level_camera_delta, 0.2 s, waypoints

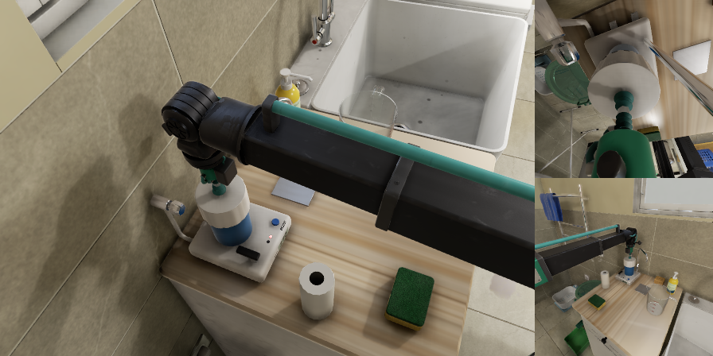R -149 594 421, 0 100 0, 49 0 87, 40. Camera 770, -8 80 59, 99 10 0

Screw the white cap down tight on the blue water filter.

R500501500500448500500
